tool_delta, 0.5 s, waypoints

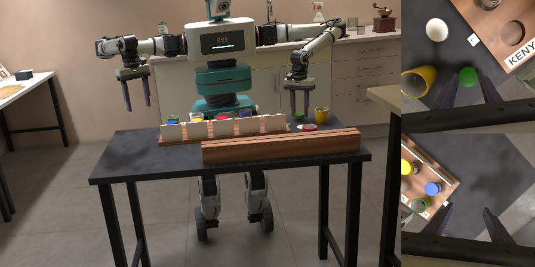R -304 458 1559, 0 100 0, -84 0 -54, 74. L 393 613 1707, 0 100 0, -84 0 54, 47. Base. Camera 642, -4 36 93, 99 10 0

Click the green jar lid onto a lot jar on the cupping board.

R500500500500500500500 L620550425500500500489 B500500500
